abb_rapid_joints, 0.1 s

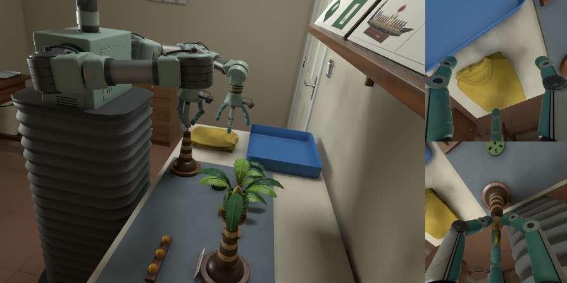R joints 97 -5 -93 106 -116 102 48, 336 118 216, -1 0 -100, -86 -51 0, 19, tips 0 -16 146, 15 9 146, -16 9 147. L joints 80 60 -86 101 -129 105 -82, 480 363 139, 0 0 -100, 0 -100 0, 142, tips 0 82 147, 71 -41 147, -71 -41 147. Torso joints 429. Base. Camera 571 -909 648, -12 89 -43, 98 18 10
T_ROB_R: MoveAbsJ [96.7,-4.8,-92.6,105.8,-116.2,102.2,47.6], vmax, fine, tool0;
T_ROB_R: g_MoveTo 18.7;
T_ROB_R: Set_thumb [0.0,-16.2,146.4];
T_ROB_R: Set_index [15.3,8.9,146.4];
T_ROB_R: Set_middle [-15.7,9.1,146.6];
T_ROB_L: MoveAbsJ [79.7,60.1,-85.6,101.0,-129.3,104.5,-81.9], vmax, fine, tool0;
T_ROB_L: g_MoveTo 142.1;
T_ROB_L: Set_thumb [0.0,82.0,146.6];
T_ROB_L: Set_index [71.1,-41.0,146.5];
T_ROB_L: Set_middle [-71.1,-41.0,146.5];
Set_torso [429.0];
Set_base [0.0,0.0,0.0];

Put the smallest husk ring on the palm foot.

T_ROB_R: MoveAbsJ [94.6,-4.9,-94.5,105.9,-118.1,100.7,48.6], vmax, fine, tool0;
T_ROB_R: g_MoveTo 3.6;
T_ROB_R: Set_thumb [0.0,-13.8,145.5];
T_ROB_R: Set_index [10.1,7.4,144.3];
T_ROB_R: Set_middle [-10.8,7.6,144.6];
Set_base [0.0,-0.1,0.0];
